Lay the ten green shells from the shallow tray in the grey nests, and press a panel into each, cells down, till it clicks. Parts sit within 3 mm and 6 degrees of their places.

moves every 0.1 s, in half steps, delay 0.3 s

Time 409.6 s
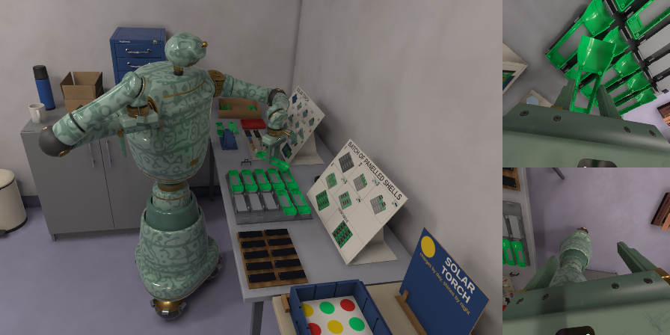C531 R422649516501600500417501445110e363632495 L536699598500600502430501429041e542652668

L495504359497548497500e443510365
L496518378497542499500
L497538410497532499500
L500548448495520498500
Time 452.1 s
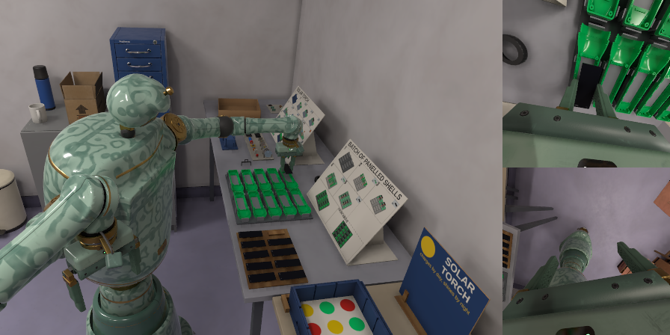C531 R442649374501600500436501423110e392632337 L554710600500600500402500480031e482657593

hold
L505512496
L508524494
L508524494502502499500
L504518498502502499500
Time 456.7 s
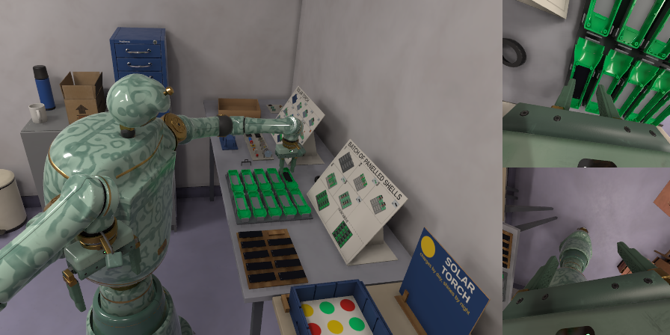C531 R442649374501600500436501423110e392632337 L553708592500600500405500469040e480656595

L447500379498446501500
L450500380498446501500
L449500378498446501500
L449500378497446499500
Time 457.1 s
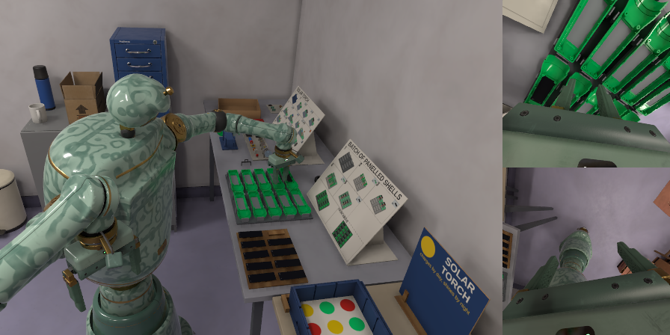C531 R442649374501600500436501423110e392632337 L543708570500600501421501438040e476653598

L449500378497446499500e534532468
L449500378498446501500e545536457
L451498379498446501500e553534450
L451498379498446501500
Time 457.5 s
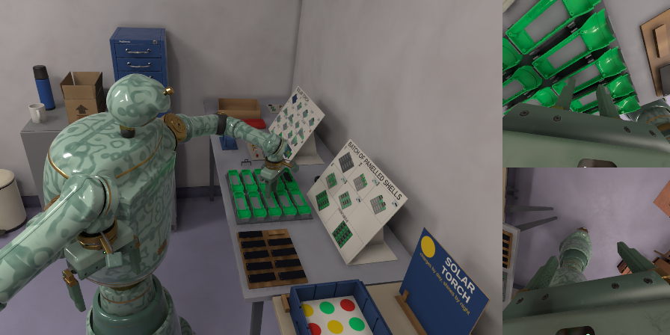C531 R442649374501600500436501423110e392632337 L532708545501600501451501413040e480655595

L450502382498448501500
L455508399498456501500
L465516422498464501500
L480522452498476501500
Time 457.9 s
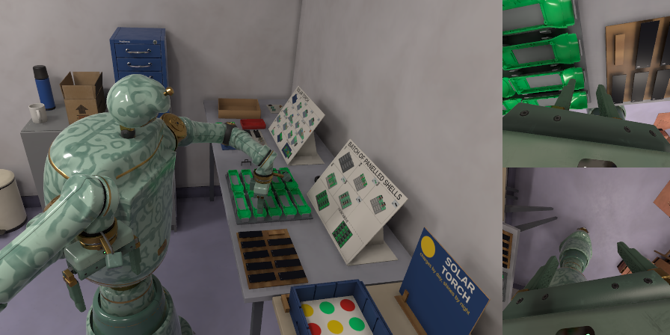C531 R442649374501600500436501423110e392632337 L522708521500600501487501401040e490662585

L490522476497488499500
L496516491
L498508496
hold
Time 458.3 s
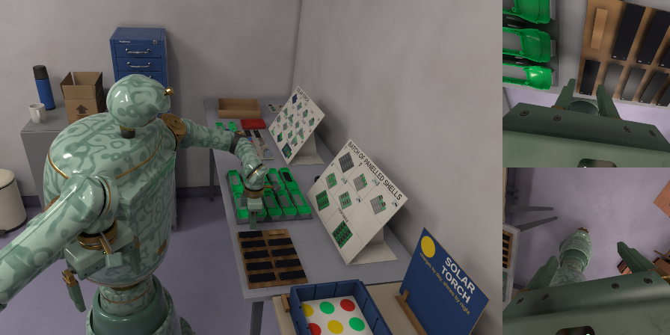C531 R442649374501600500436501423110e392632337 L514711504500600501514501401040e498665574

hold
hold
hold
L498500501
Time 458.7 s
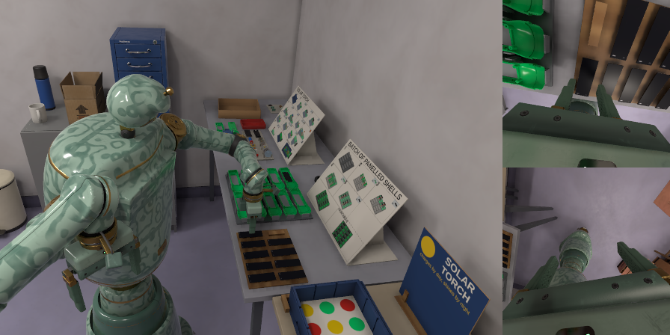C531 R442649374501600500436501423110e392632337 L514713503500600500515500401040e498667573

L498506501e495510498
L501518502e490518498
L503528501
L501532502
L500528500
L500522500500498500500
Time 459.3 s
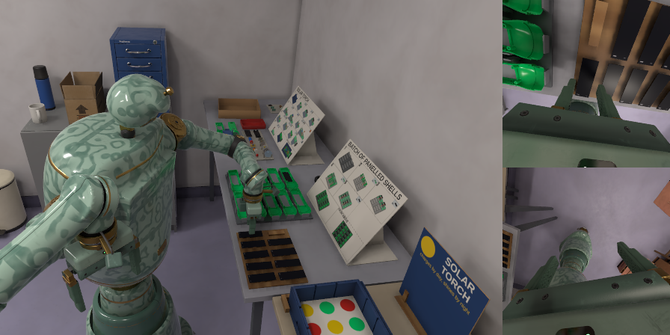C531 R442649374501600500436501423110e392632337 L514715503500600500515500401040e497669573

L498514501
L498506501
L500502500
hold
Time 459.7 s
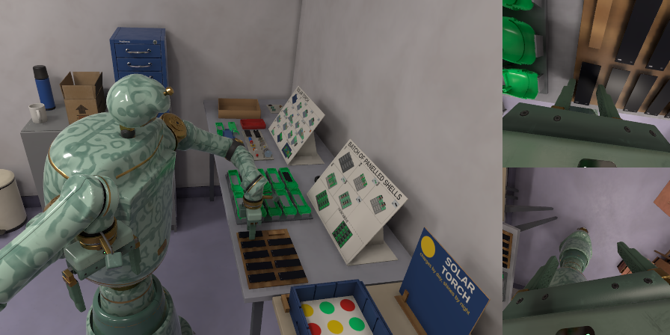C531 R442649374501600500436501423110e392632337 L514721503500600500515500401040e495673572

hold
hold
L498500501500500500487
hold
hold
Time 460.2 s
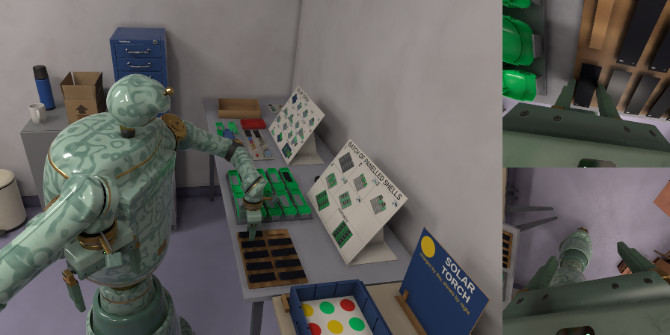C531 R442649374501600500436501423110e392632337 L514722503500600500516500401040e495673572

hold
L500496500
L500492500500500500493
L500480500500500500504
L500466500
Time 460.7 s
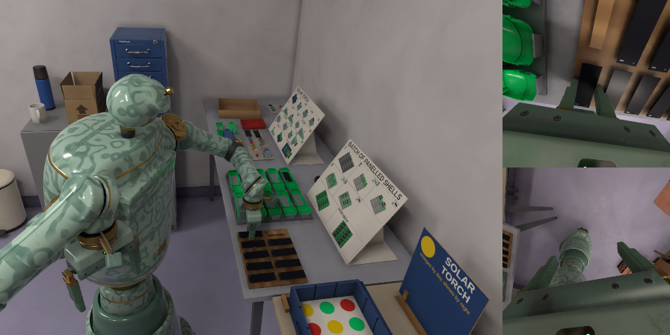C531 R442649374501600500436501423110e392632337 L514722503500600500516500401031e495673572

L501450508500504500500
L506436526500512500500
L515442557501526502500e486462543
L526464593501544502500
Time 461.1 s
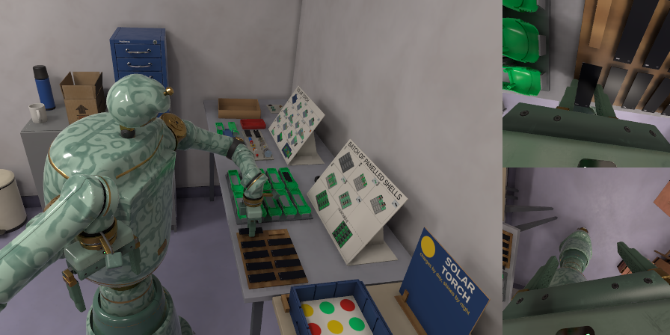C531 R442649374501600500436501423110e392632337 L514717503500600500515500401031e496671573

L531486619501554502500
L535494629502558499500
L535498629502560499500
L535500629502560499500
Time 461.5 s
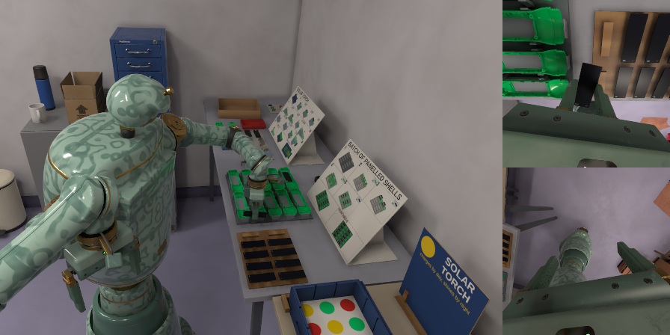C531 R442649374501600500436501423110e392632337 L518707517500600499492499400031e493663581

L535500629502560499500
L535498629502560499500
L534498627502560499500
L534498627502562499500
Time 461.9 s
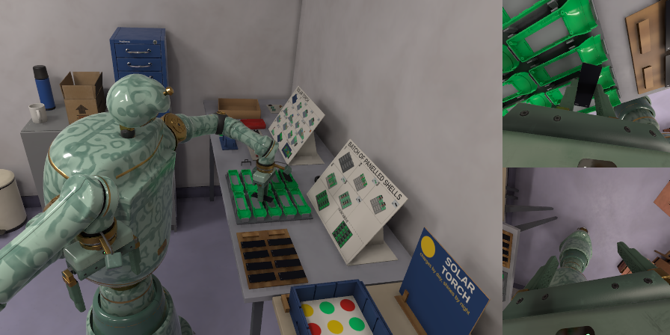C531 R442649374501600500436501423110e392632337 L526707543500600499452499412031e479654596

L534498627502562499500
L536498626500560500500
L531502615500554500500
L525506596502546499500
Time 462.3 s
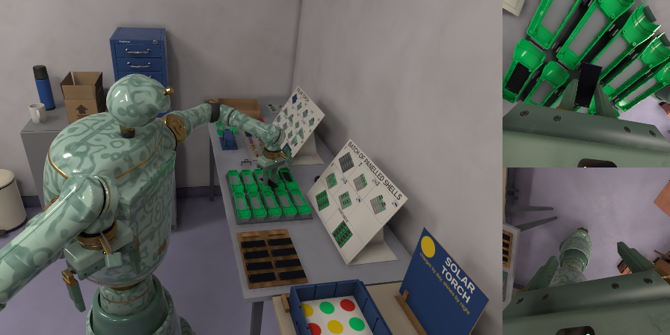C531 R442649374501600500436501423110e392632337 L534707570500600499419500441031e470644602

L519510570502534499500
L512514543502522499500
L507516521502514499500
L501510508
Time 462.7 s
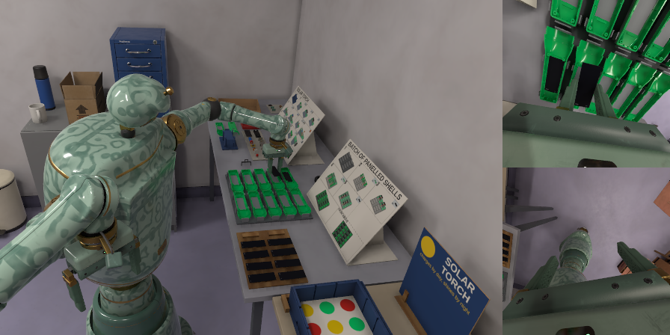C531 R442648374501600500436501423110e392632337 L540708592500600499404500473031e469642603

L501504502
hold
L499500498
hold
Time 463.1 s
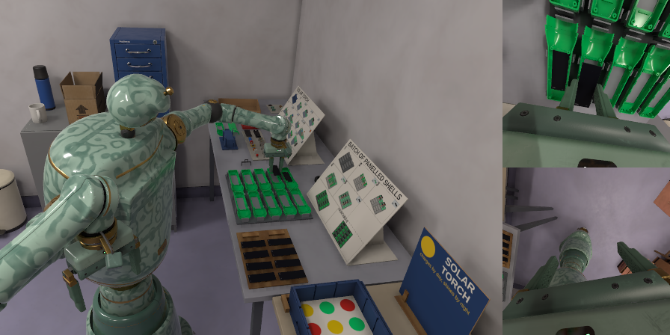C531 R442649374501600500436501423110e392632337 L541710597500600500402500481031e470645602

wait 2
L499514498
L499526498
L497528499
L497520499
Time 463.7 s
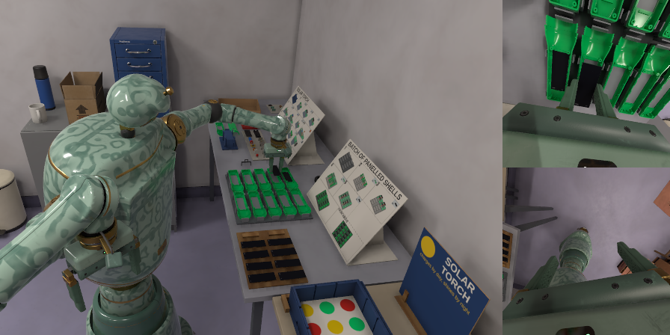C531 R442649374501600500436501423110e392632337 L541710597500600500402500481031e470645602

L497512499
L500506500
hold
hold
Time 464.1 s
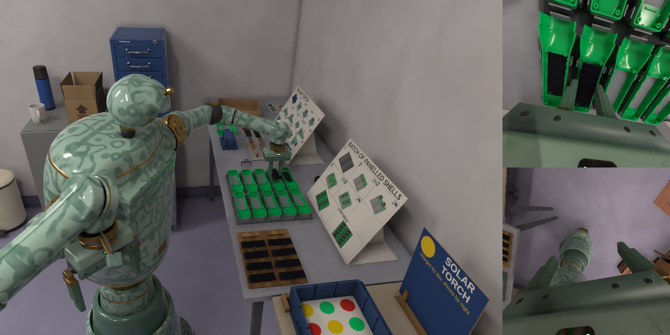C531 R442649374501600500436501423110e392632337 L541715596500600500402500481031e470647602

L500498500500500500510
L500496500500500500506
L500496500
hold
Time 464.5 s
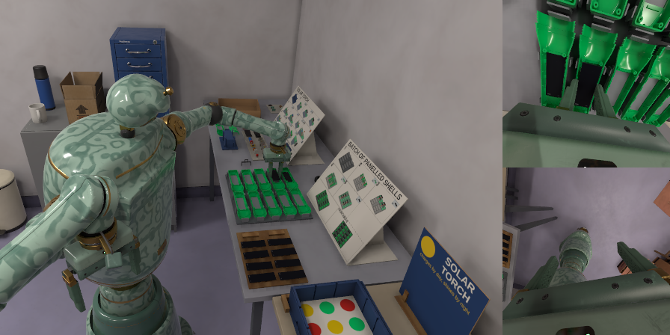C531 R442649374501600500436501423110e392632337 L541716596500600500402500481031e470647602

hold
hold
hold
hold
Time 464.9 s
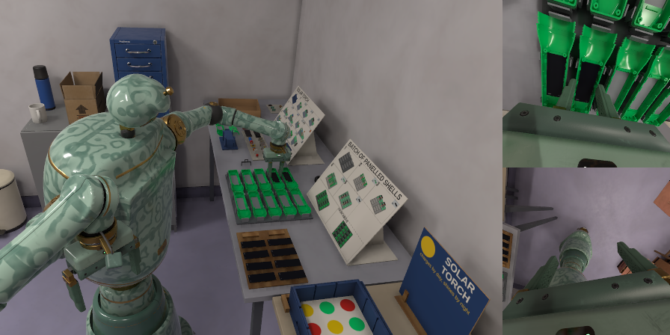C531 R442649374501600500436501423110e392632337 L541716596500600500402500481037e470647602

L499498503500498500463
hold
L498506501
L498516501
L500522500
L500520500
L499518498
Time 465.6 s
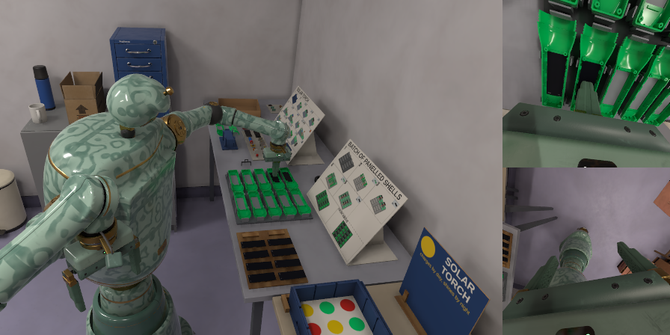C531 R442649374501600500436501423110e392632337 L541716597500600500402500480000e470647602

L499522498
hold
L500516500
L500490500
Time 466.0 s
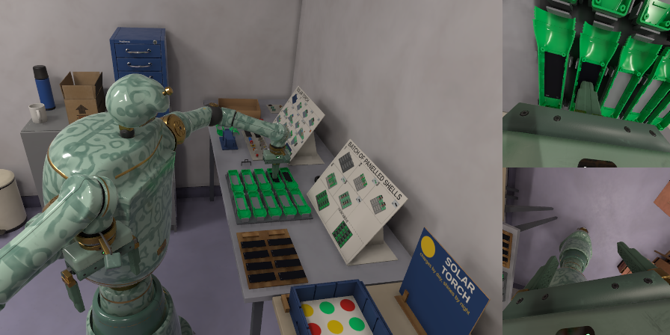C531 R441649374501600500436501423110e392632337 L541718597501600500402501480000e470648602

L500466500
L500462500
hold
hold
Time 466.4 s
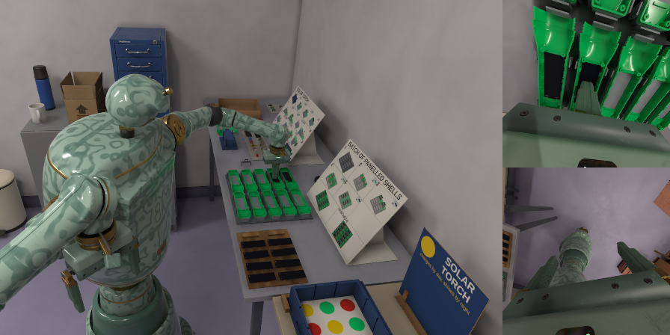C531 R442649374501600500436501423110e392632337 L541718597500600500402500480000e470648602

hold
hold
hold
L499486498500500500540
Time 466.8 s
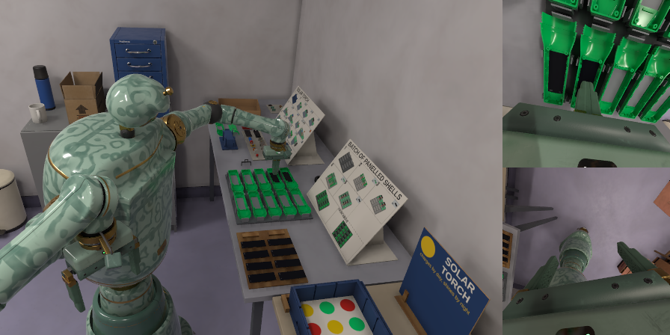C531 R442649374501600500436501423110e392632337 L541713597500600500402500480000e470646602

L500478494500498500500
L500474474500490500500
L499480451500478500500
L498486423500466500500
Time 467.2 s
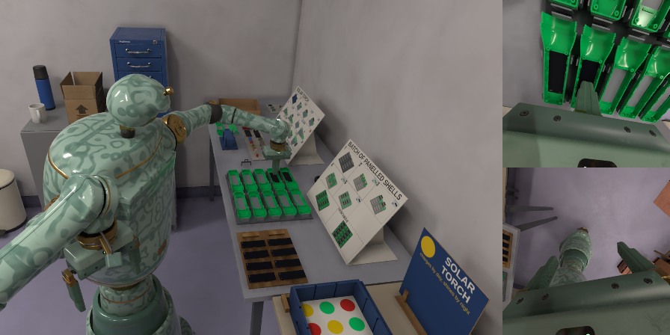C531 R442649374501600500436501423110e392632337 L541713597500600500402500480000e470645602

L498494403500456500500
L500498381500448500500
L500500366500442500500
L499500357500438500500
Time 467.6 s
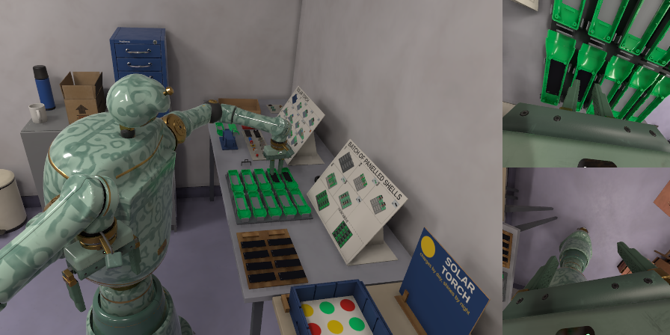C531 R442649374501600500436501423110e392632337 L541708587500600500406500466039e470645602

L499500357498436501500
L499500357498436501500
L497500358498436501500
L497500358500436500500
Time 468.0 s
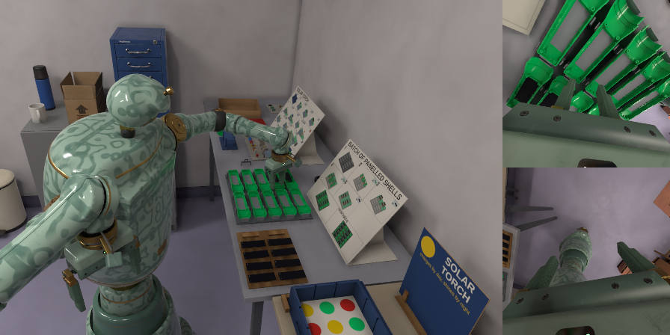C531 R442649374501600500436501423110e392632337 L540708560500600501426501432040e478653597

L499500357499436498500
L499500357499438498500e567520411
L498502362497438499500e563516406
L497508380498446501500e549512414
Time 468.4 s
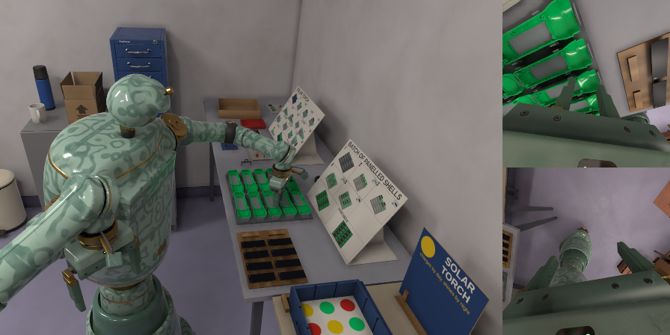C531 R442649374501600500436501423110e392632337 L540708531499600501464500407040e492661584

L498514408498458501500e534510431
L497520442497474499500e516514454
L498524470499486498500
L500518489
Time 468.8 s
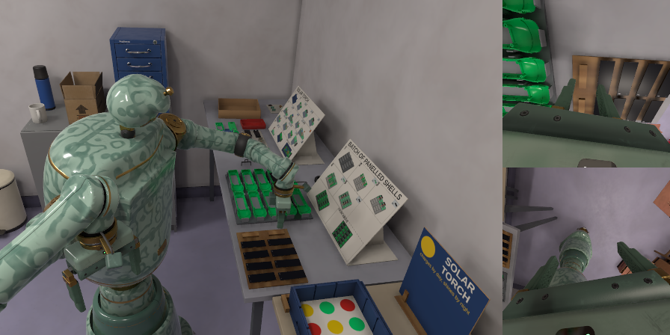C531 R442649374501600500436501423110e392632337 L539709503499600501506501400040e504664565

L499512498
L498504501
hold
hold
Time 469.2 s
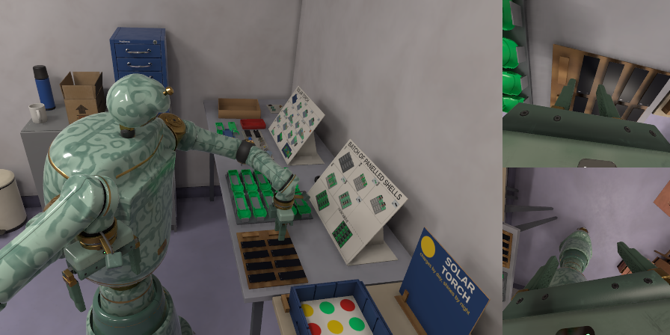C531 R442649374501600500436501423110e392632337 L539713494500600501519501402040e507666558

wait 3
L499500503
hold
hold
L500498500
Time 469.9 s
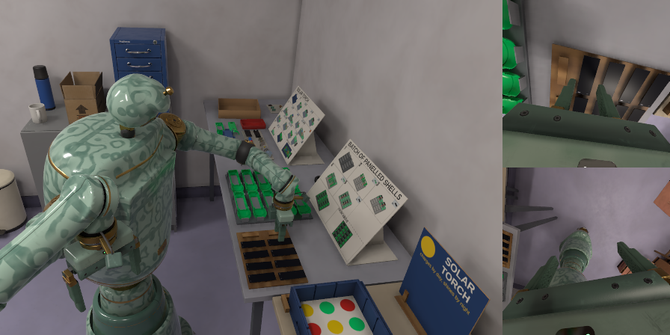C531 R442649374501600500436501423110e392632337 L539714494500600501518501402040e506667558

L500500500
L503510501
L504522500498498501500
L504530500
L503530501500500500500
L502524499
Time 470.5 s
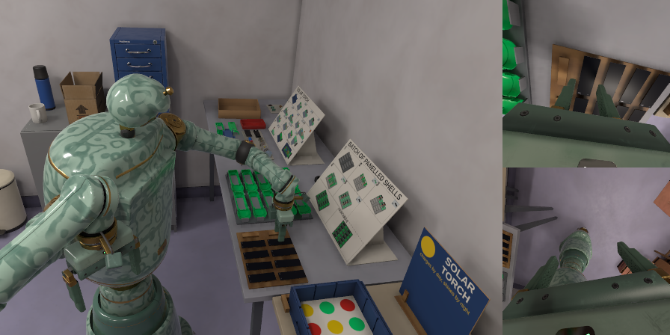C531 R442649374501600500436501423110e392632337 L539715495500600501518501402040e506667558

L500516500
L498510501
L501504502
L501502502
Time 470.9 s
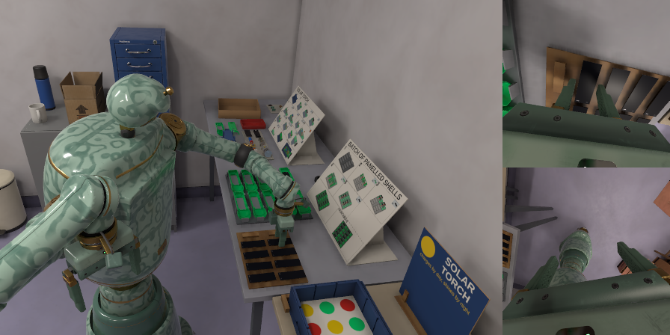C531 R442649374501600500436501423110e392632337 L540721494499600500519500402040e505670557

hold
hold
hold
L498498501500500500487
